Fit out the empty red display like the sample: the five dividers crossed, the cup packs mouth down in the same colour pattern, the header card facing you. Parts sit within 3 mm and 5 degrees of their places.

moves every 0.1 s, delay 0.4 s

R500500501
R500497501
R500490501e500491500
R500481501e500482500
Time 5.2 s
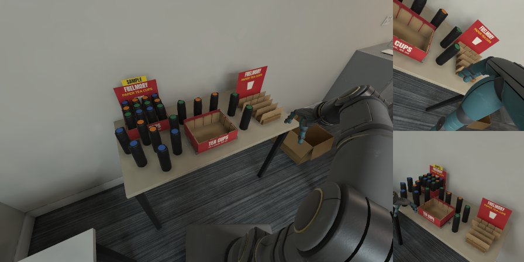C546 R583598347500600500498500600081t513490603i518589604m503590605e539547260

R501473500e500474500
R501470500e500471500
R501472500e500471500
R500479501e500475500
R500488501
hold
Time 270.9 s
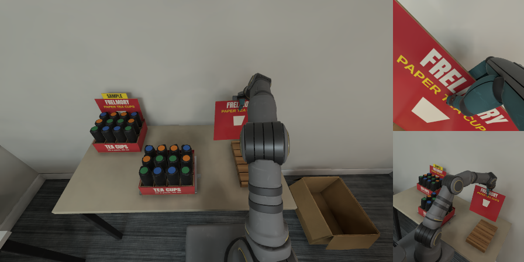C546 R549618404502600501498499600000t513534603i518543605m505544604e532562301

R427490483500500499500t505529484i497477487m499490495e470500482
R427490484501500499500
R426490484501500498500
R426490484
R427490483t506530483i497477486m503492496
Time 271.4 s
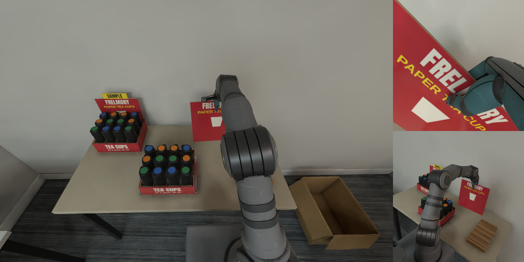C546 R519614398504600502499498600000t513534603i518543605m505544604e521559292

R427490483501500499500
R427491483501500499500
R429496484501501499500m500490495
R435503485501501499500
R453512489
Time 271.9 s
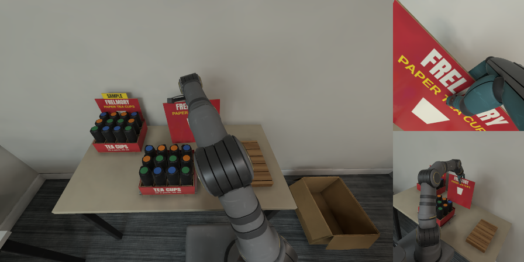C546 R487610391506600503499497600000t513533603i518542605m504544605e509562288

R472518493
R488516497m503492495
hold
hold
hold
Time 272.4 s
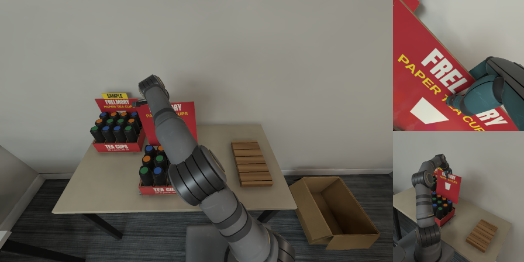C546 R464612386508600505500495600000t513533603i518542605m501543605e500569288

hold
hold
hold
hold
R502499501
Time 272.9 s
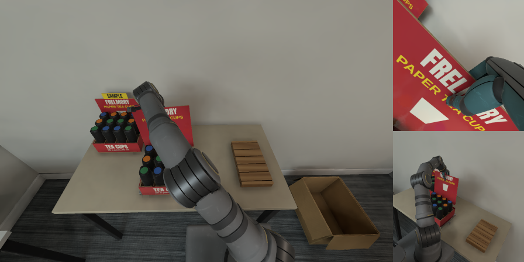C546 R463614386507600505500495600000t513533603i518542605m504544605e499570288

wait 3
R502500498502500500500
R502501495504501499500
R502502491507502499500
R502503488508502499500
R502504487507502500500
R502503488505501500500
R502503492
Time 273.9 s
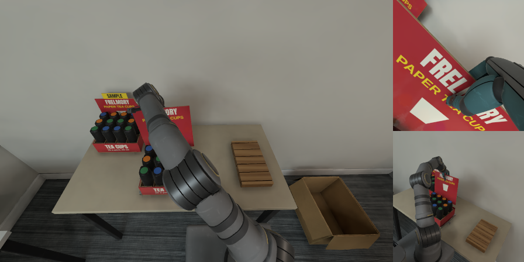C546 R463615385508599509501491600000t513533603i518542605m504544605e499569285

R501501496
hold
hold
hold
R501502499
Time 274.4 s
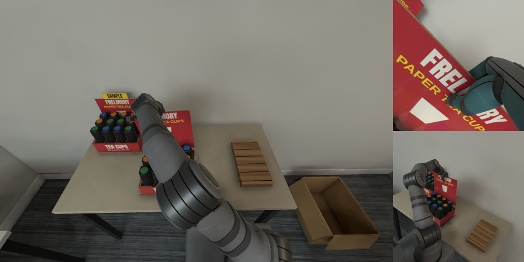C546 R463616381509599515502485599000t513533603i518542605m504544605e498566279

R501504498
R501507498
R501508499
R500508501
R501507502500501500500
R501506503
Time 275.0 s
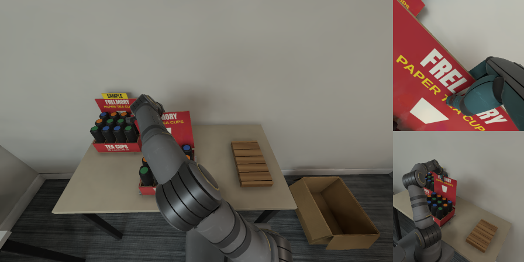C546 R463617381509599514503485599000t513533603i518542605m504544605e498566278

R501504504
R501504503
R501505502
R501506501
R501507500
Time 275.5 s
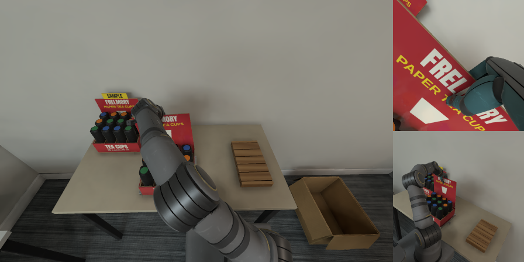C546 R463620381509599515503485599000t513533603i518542605m504544605e497567279

R501505500500499500500
hold
hold
hold
R499499500
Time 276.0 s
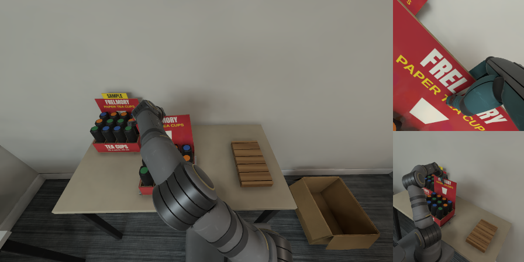C546 R463623382509599515503485599000t513533603i518542605m504544605e496568279

R497500499500499500500
R495500499t506529484i497476485
R495500499
R498501500500500501500
R501503501500500502500
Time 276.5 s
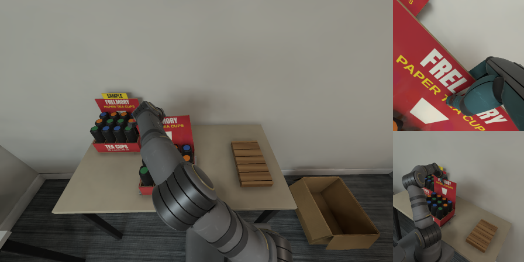C546 R463623381509599515502485599000t513533603i518542605m504544605e496568279

R504505501500500503500
R507506501500499504500
R508507501500499505500
R509507501500500505500
R509508501500500505500
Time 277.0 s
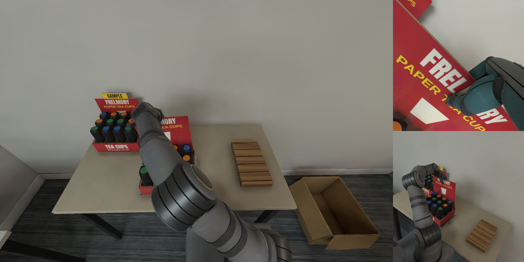C546 R462624381507599515502485599000t513533603i518542605m504544604e496568279

R508508500500500504500
R506506500
hold
hold
hold
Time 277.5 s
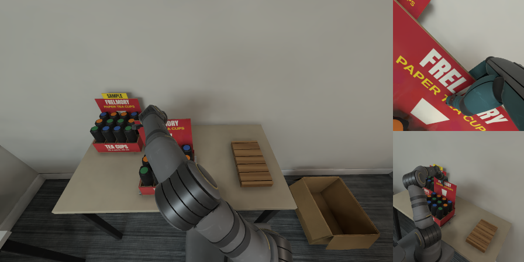C546 R464627381501599515502485599000t513533603i518542605m504544604e498566279

R502500500
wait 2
R502505501499500501500
R503511502
R503520502
R503527502499500501500
